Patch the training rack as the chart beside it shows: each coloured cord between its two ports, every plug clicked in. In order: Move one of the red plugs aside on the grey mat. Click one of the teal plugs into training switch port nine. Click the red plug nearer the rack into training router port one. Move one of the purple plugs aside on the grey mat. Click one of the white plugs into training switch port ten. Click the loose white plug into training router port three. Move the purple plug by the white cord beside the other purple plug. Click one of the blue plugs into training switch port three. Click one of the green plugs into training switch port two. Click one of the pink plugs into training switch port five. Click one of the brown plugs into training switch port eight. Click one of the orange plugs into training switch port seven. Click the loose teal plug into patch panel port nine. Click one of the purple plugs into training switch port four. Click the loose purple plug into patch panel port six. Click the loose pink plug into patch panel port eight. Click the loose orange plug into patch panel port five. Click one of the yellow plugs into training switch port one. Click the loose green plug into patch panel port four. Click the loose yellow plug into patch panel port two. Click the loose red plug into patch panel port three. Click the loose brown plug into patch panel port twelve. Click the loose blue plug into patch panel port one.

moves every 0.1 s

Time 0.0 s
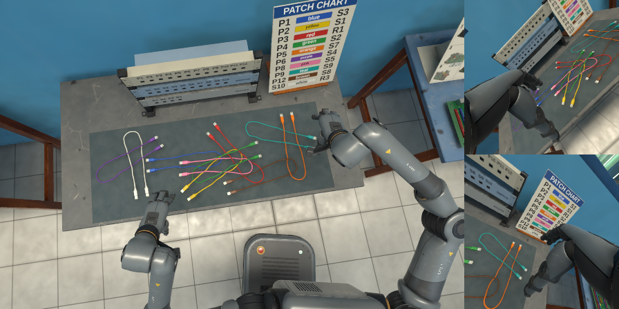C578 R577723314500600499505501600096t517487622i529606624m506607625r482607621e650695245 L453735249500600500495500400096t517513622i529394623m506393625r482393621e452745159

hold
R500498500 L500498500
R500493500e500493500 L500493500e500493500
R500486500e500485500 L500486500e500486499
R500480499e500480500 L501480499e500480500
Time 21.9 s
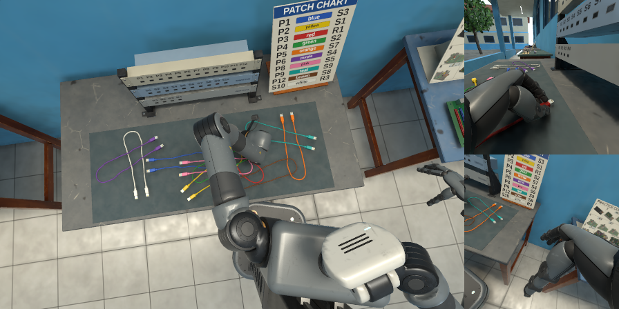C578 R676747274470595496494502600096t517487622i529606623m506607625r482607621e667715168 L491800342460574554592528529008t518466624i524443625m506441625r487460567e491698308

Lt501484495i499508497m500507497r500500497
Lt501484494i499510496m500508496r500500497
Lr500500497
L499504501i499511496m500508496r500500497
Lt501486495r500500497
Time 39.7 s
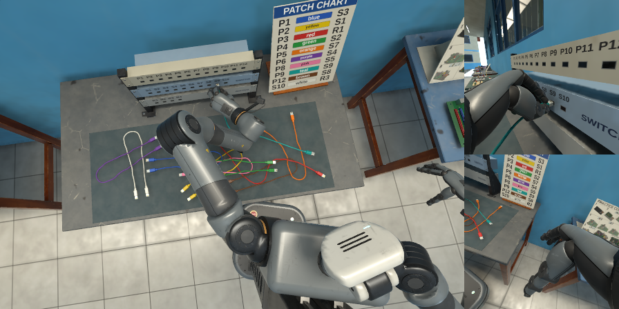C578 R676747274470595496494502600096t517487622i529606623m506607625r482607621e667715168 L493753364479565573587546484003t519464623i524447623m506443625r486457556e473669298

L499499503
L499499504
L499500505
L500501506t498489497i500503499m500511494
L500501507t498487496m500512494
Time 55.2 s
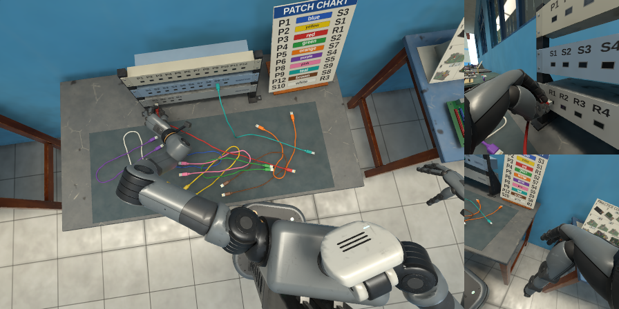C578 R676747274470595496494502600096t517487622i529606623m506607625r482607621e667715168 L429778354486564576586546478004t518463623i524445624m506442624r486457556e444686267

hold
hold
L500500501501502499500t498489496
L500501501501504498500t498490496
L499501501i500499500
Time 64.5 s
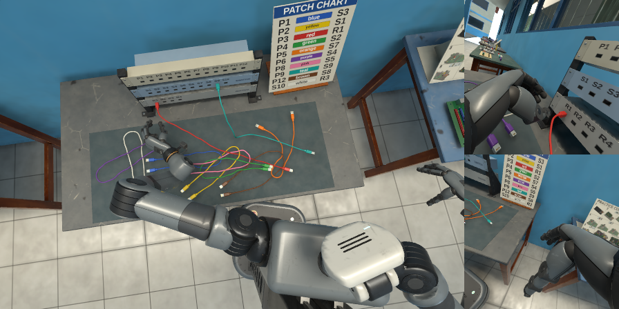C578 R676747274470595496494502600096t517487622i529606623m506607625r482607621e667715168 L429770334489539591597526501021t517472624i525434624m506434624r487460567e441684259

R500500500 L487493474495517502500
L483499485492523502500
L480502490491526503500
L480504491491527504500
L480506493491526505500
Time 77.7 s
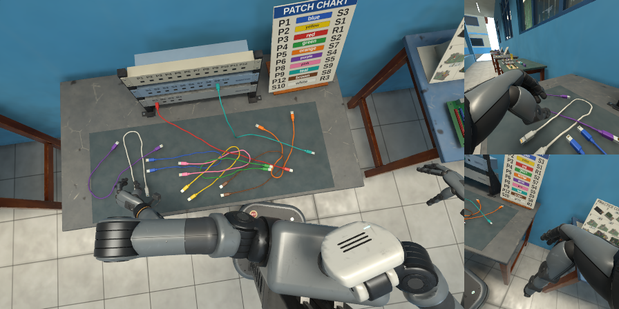C578 R675747274470595496494502600096t517487622i529606623m506607625r482607621e667715168 L409775275484573566595529491020t517472624i525435624m506435625r487460566e443664235

L527522464
L517529477
L508529489
L502521497
L500511499
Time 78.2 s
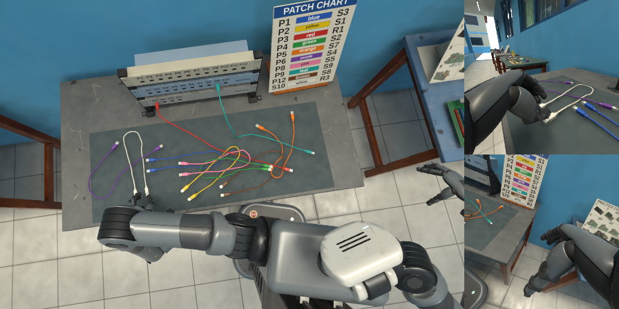C578 R675747274470595496494502600096t517487622i529606623m506607625r482607621e667715168 L417788264484573567595529491020t517472624i525435624m506435625r487460566e438678241

hold
L501500500
hold
hold
L499504507499500500500
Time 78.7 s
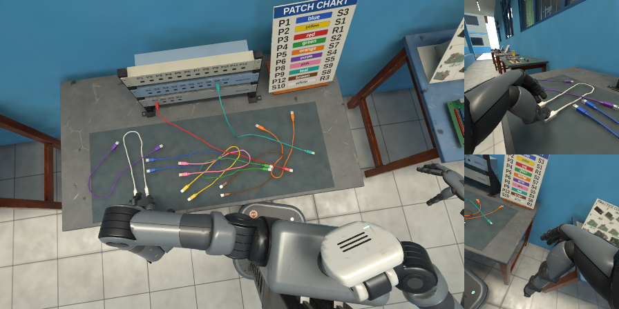C578 R675747274470595496494502600096t517487622i529606623m506607625r482607621e667715168 L417789264484573566595529491020t517472624i525435624m506435625r487460566e438679241

L498508513498499500500
L498514518498499499500
L498518519498499499500
L498519514498499500500
L499518507
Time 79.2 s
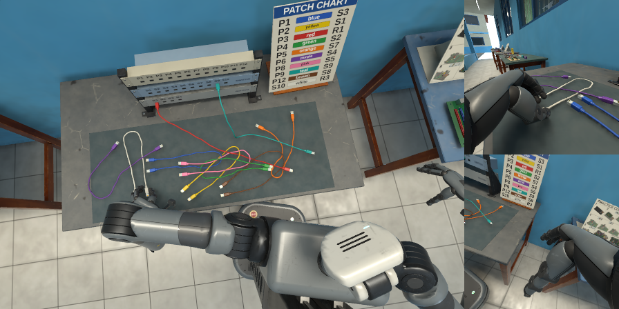C578 R675747274470595496494502600096t517487622i529606623m506607625r482607621e667715168 L416796272484575564596528492020t517472624i525435624m506435625r487460566e438684244

L500513502
L500508500
hold
hold
Lt497502501
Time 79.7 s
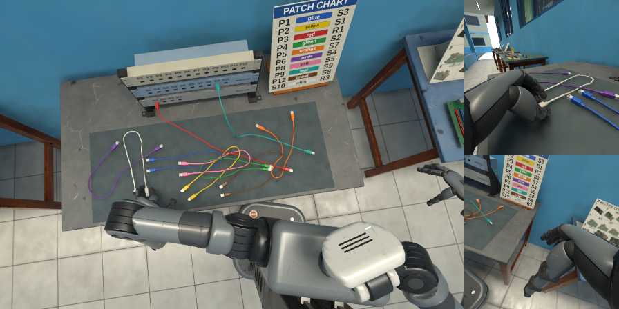C578 R676747274470595496494502600096t517487622i529606623m506607625r482607621e667715168 L416800272484575564596528492018t519470623i525435624m506435625r487460566e437688245

hold
L499502501t496503501
L499498501
L498494501t496504500
L497494501t497503500
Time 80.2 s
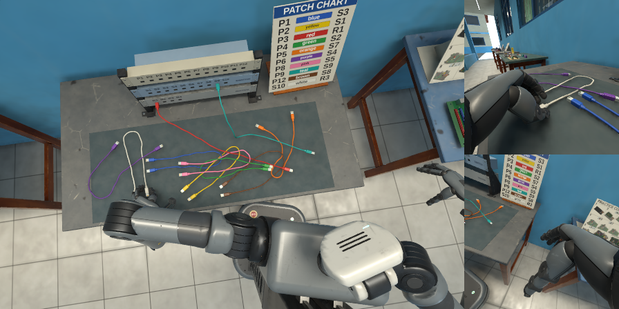C578 R675747274470595496494502600096t517487622i529606623m506607625r482607621e667715168 L416798273484576563596528492021t515473624i525435624m506435625r487460566e437686245

L497497501501500500500t500501500
L498503501t502499500
L499509501
L499509500
L499507501t499500500
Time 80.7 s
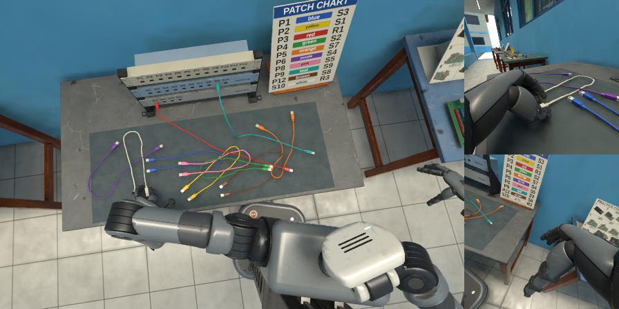C578 R676747274470595496494502600096t517487622i529606623m506607625r482607621e667715168 L415800272484575564596528492019t519470623i525435624m506435625r487460566e437688245

L499506502
hold
Lt496502500
hold
L498504502t495503501
L497497503t494504501
L497490506500501501500
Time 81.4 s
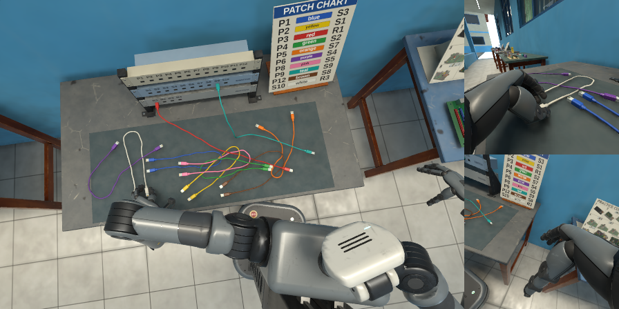C578 R676747274470595496494502600096t517487622i529606623m506607625r482607621e667715168 L415799273484575564596528492020t516472624i525435624m506435625r487460566e437687245

L496487515t496503500
L496490522t501500500
L497501519t503499500
L498511512t503498500
L499513505
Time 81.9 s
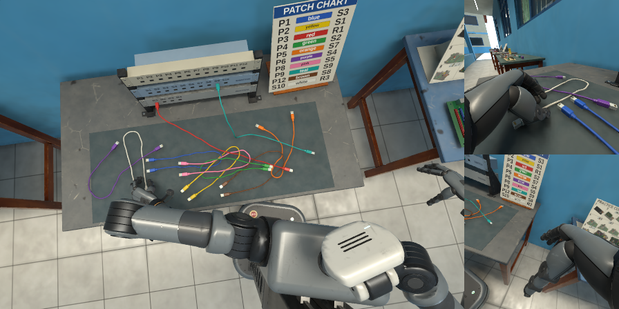C578 R676747274470595496494502600096t517487622i529606623m506607625r482607621e667715168 L413799282484575565595528491021t516472624i525435624m506435625r487460566e438686246

L498509500
L501505495500500500500
L501503492t498501500
L502503489t497502500
L502503487t496503500
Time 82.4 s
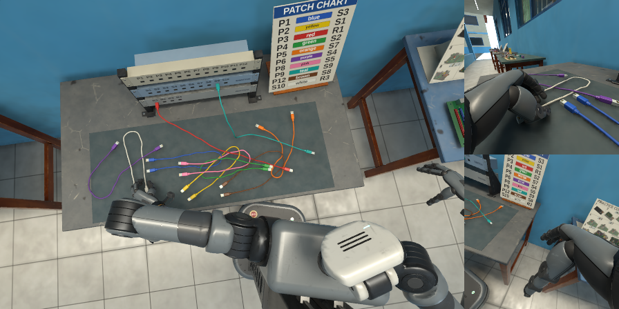C578 R676747274470595496494502600096t517487622i529606623m506607625r482607621e667715168 L414800279484574565595529491016t520468623i525435624m506435625r487460566e437688246

L503503486t495505501
L503503486
L503504489t494507501
L502504491t493508501
Lt493509501
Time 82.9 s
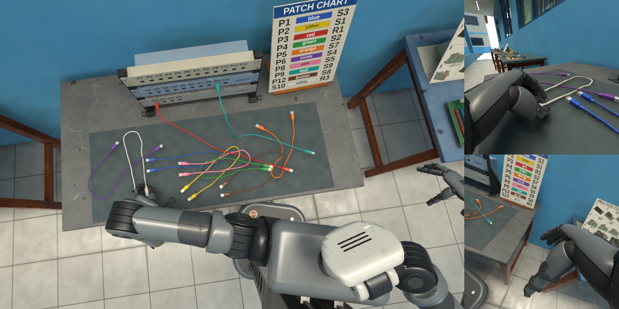C578 R676747274470595496494502600096t517487622i529606623m506607625r482607621e667715168 L415800274484574565595529491015t520467623i525435624m506435625r487460566e437689245

L501503494t492510501
Lt491511501
Lt491512501
Lt491512502
Lt490513502
Lt493510502m500502500
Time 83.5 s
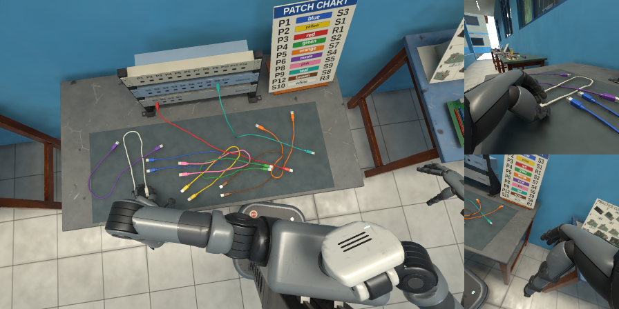C578 R676747274470595496494502600096t517487622i529606623m506607625r482607621e667715168 L415800274484574566595529491017t519468623i525435624m506435625r487460566e437689245

L501505496t497500501i500503500m500505500
L501505495t498499500m500505500
L500504495t497499501i500504501m500505500
L500504495t497498500i500504500m500506499
Lt498497500i500505500m500507499
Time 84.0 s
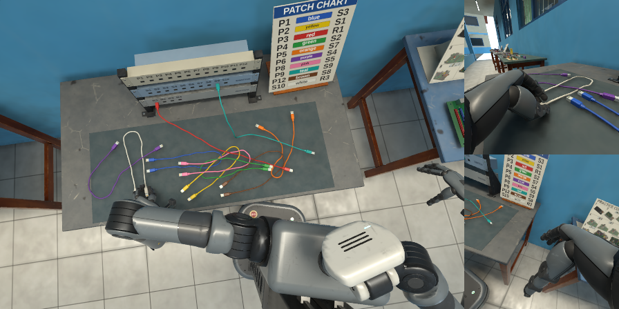C578 R676747274470595496494502600096t517487622i529606623m506607625r482607621e667715168 L415800273484574566595529491009t519465623i525440625m506438626r487460566e437689245

L500505496499500499500t498496500i499506500m500508499
Lt498501500
Li499506500m500503498
Lt500495499i500502499m500506497
Lt500488497i500504498m500509496r500500498
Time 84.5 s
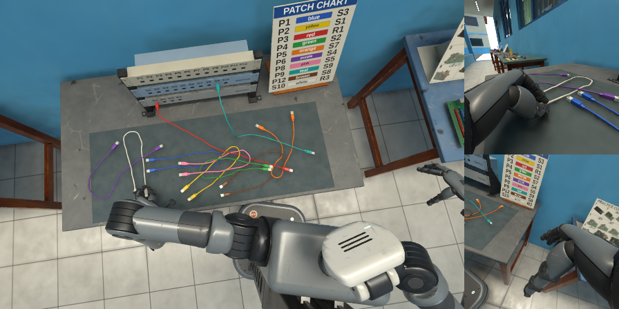C578 R676747274470595496494502600096t517487622i529606623m506607625r482607621e667715168 L415800273484573566595530491004t518463623i524447624m506438626r487460566e437689245

Lt501483494i500506496m500513494r500500497
Lr500500497
Lt501488495i500504498m500512495r500500498
Lt500496499i500501500m500505499r500500501
Lt500501500i500498501m500500501
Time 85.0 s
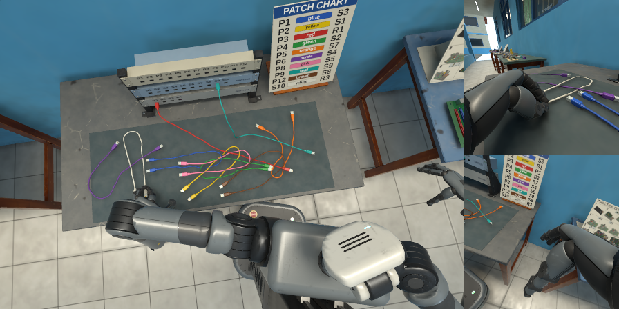C578 R676747274470595496494502600096t517487622i529606623m506607625r482607621e667715168 L415800273484573566595530491001t518461623i524449623m506438626r487460564e437689245

Lt500502500i500498501m500499500
Lt500502500i500497500m500498499
Lt500502500i500496500m500498499
Lt500505500i501494500m500496500
Lt499509501i501488501m500495500r500500501
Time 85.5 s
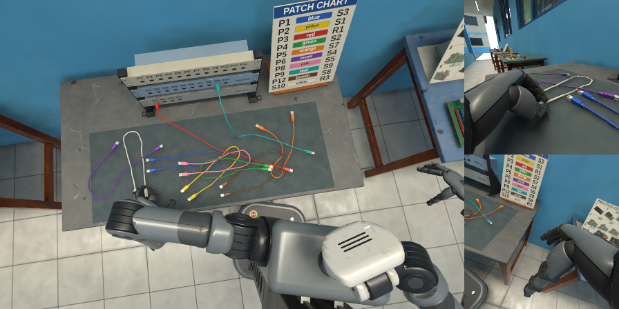C578 R676747274470595496494502600096t517487622i529606623m506607625r482607621e667715168 L416800273484574566595529491008t519463622i524443623m506435625r487460565e437689245

Lt498511501i501491501m500495500r500500502
Lt497512501
Lt495513502
Lt494514502m500499500
Lt495509502m500503500
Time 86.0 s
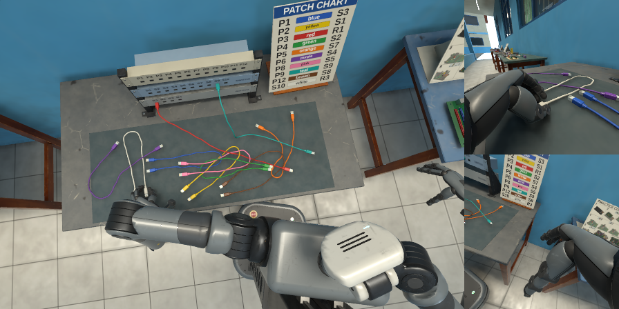C578 R676747274470595496494502600096t517487622i529606623m506607625r482607621e667715168 L415800272484574565595529491017t520466622i525436624m506431625r487460566e437689245

Lt497501501i500501500m500503499
Lt497494499i500504499m500506498r500500497
L501502498t498489497i499507498m500507497
L500496498t498492498r500500497
L500488498t498510502i500496501m500502500r500500503
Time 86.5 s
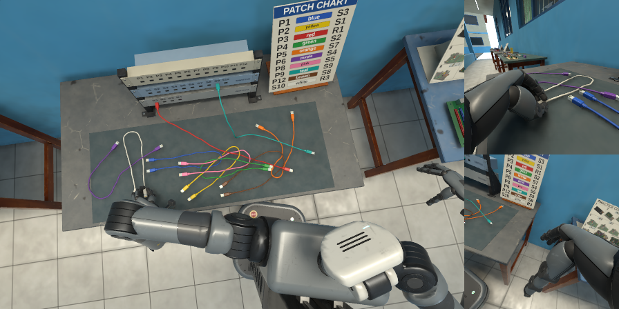C578 R675747274470595496494502600096t517487622i529606623m506607625r482607621e667715168 L415799272484574565595528491005t518460621i525441623m506436623r487460563e437689245

L502479495499499500500t498514503i501493502m500500501r500500503
L506475489498499500500t498514503m500499502
L508480485499499500500t500505501i500498501
L507487484t501500500
L505494488
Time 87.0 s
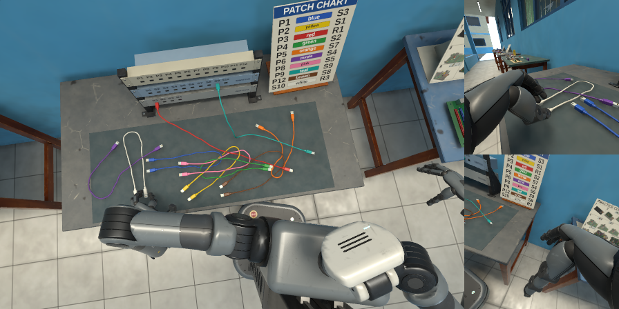C578 R676747274470595496494502600096t517487622i529606623m506607625r482607621e667715168 L418789265483575563596528492022t517473624i525435625m506435625r487460566e438678241

L503497492t500498500
Lm500500499
hold
hold
hold
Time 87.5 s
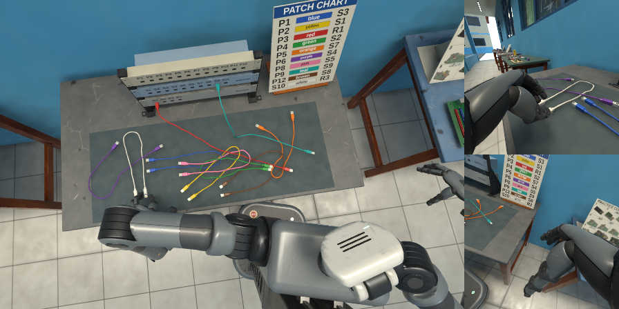C578 R676747274470595496494502600096t517487622i529606623m506607625r482607621e667715168 L419789264483575564596528492020t517471624i525435625m506435624r487460566e438678241

L497504504501501499500
L494509509501502500500
L492515512502502500500
L491519512502502500500
L494519508501502500500e499521511
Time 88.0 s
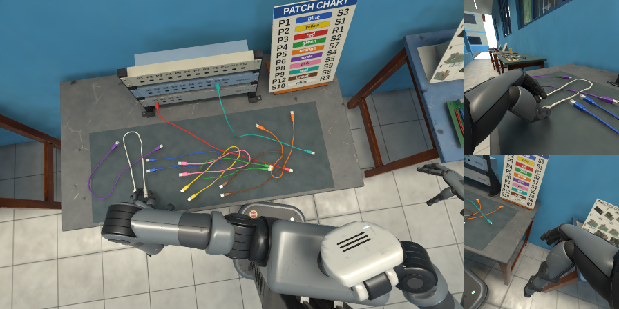C578 R675747274470595496494502600096t517487622i529606623m506607625r482607621e667715168 L415796269486573566595528489020t517471624i525435625m506435624r487460566e437684243

L497516503e500518510
L499511502e500512505
L500507499e499507499
Lt499501500e500504501
Re500499500 Lt498503500
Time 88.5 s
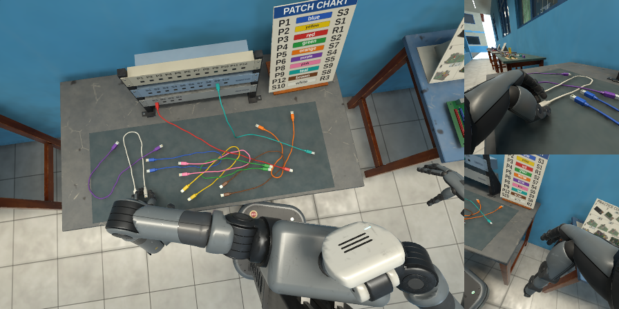C578 R676748274470595496494502600096t517487622i529606623m506607625r482607621e667715168 L415800269486573567595528489017t520468623i525435625m506435624r487460566e437689246

hold
hold
Lt497501501i500504500m500502501
L499503501t498498501i499506500m500504501
L498503501i499506500m500505500
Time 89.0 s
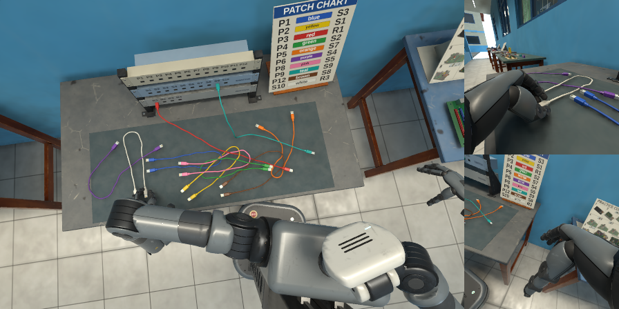C578 R676747274470595496494502600096t517487622i529606623m506607625r482607621e667715168 L415800269486573567595528489015t519468623i525438625m506436625r487460566e437689246

Lt498497500i499507499m500506499
Lt498496500i499507500m500506500
Lt498495500i499506500m500506500
Lt498499500i500501500m500501500
L499504501500500500500t499492497i500503498m500502498r500500499
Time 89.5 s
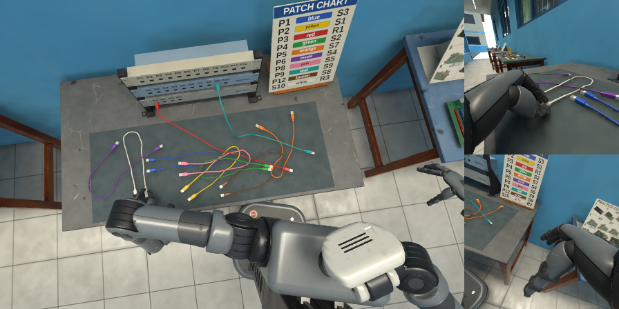C578 R676747274470595496494502600096t517487622i529606623m506607625r482607621e667715168 L415800269486573567595528489007t519467624i524445625m506442625r487460566e437689246

Lt499486495i500506497m500505497r500500497
Lt500482493i499509496m500508496
Lt501484494r500500497
Lr500500497
Li499510496r500500497
Lr500500497
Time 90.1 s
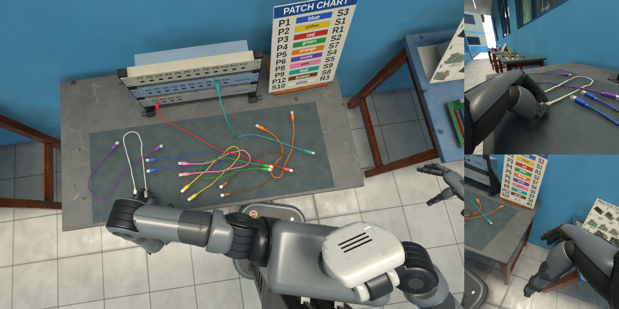C578 R676747274470595496494502600096t517487622i529606623m506607625r482607621e667715168 L415800270486573567595529489005t518464623i524444625m506442624r487459561e437690246

hold
Lm500507497r500499497
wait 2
L500494500r500499499
L500482500499499499500
L500470500500492500500t500489496i500504498r500499499
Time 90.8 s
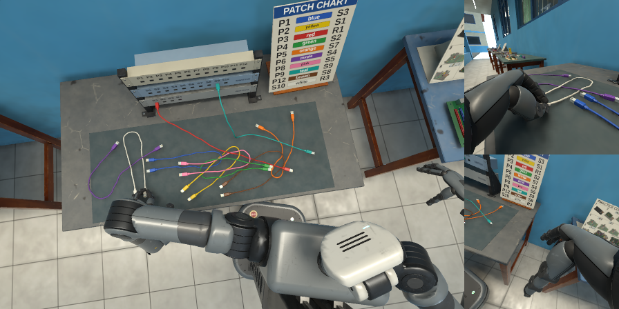C578 R675747274470595496494502600096t517487622i529606623m506607625r482607621e667715168 L415797270486573566595528490002t519463623i524449623m506441625r487458557e438686245

L501463499500484500500t500492498i500501500m500507497
L501461501500478500500
L498464503501475500500t500490497m500508497
L488473508501474500500
L479484513500474500500t500489496i500501499m500509496
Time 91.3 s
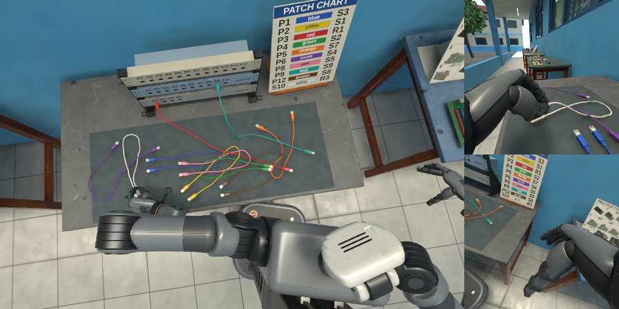C578 R676747274470595496494502600096t517487622i529606623m506607625r482607621e667715168 L413779270463573557593528523002t519463623i524449623m506441625r486457556e441667238

L483494517500474500500t500487495i500502499m500510495
L494502517501474500500
L514506513501473500500t500486495i500504499m500512495
L531507508500473500500
L538507505500474500500
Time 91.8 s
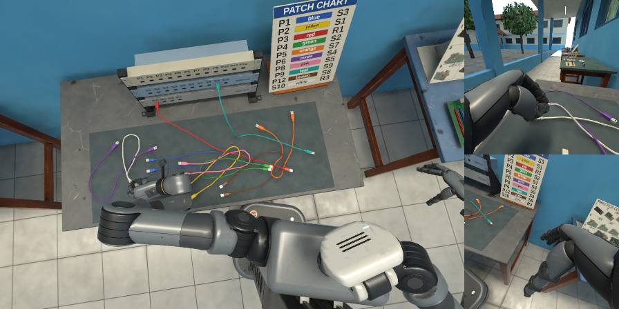C578 R675747274470595496494502600096t517487622i529606623m506607625r482607621e667715168 L413778277440573531568528568001t519463623i524449623m506441625r486457556e440674244

L538508504500474500500
L537511504499473500500
L535514505499473500500
L531520505500474500500
L525524504500476500500
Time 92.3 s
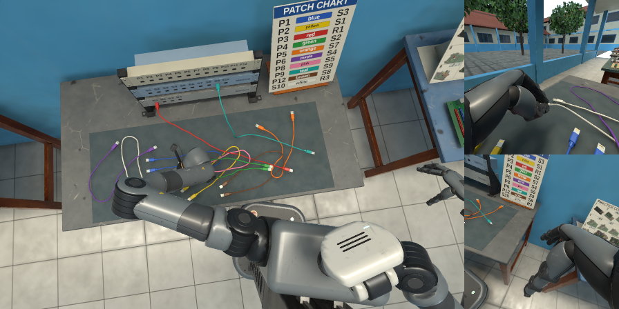C578 R675747274470595496494502600096t517487622i529606623m506607625r482607621e667715168 L430783278432574502533528590001t519463623i524450623m506441625r486457556e441688260

L516526503500483500500
L508526502500490500500
L503519500t500489496i500501500m500511494
L501510500t499491497i500499500
Lm500510494
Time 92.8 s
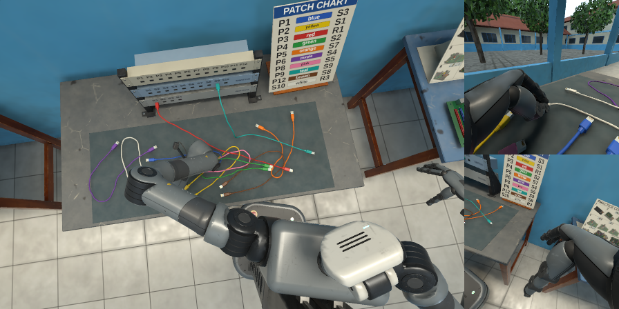C578 R675747274470595496494502600096t517487622i529606623m506607625r482607621e667715168 L436795278433573486512529595001t519463623i524449624m506442625r486457556e444697268

Lm500510495
hold
hold
L499504500
L499507500
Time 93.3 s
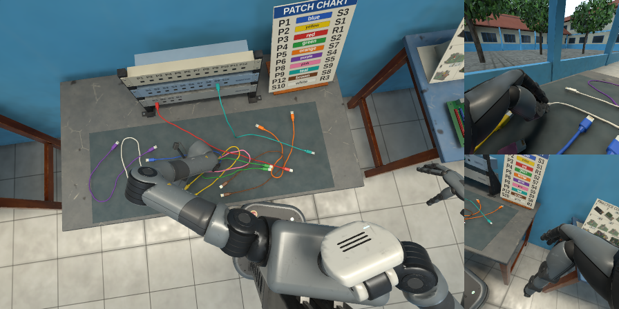C578 R675747274470595496494502600096t517487622i529606623m506607625r482607621e667715168 L436796278433573487512529595002t519463623i524448624m506442625r486457556e444698268

L500507500
L500506500
L500504500
L500503500
hold
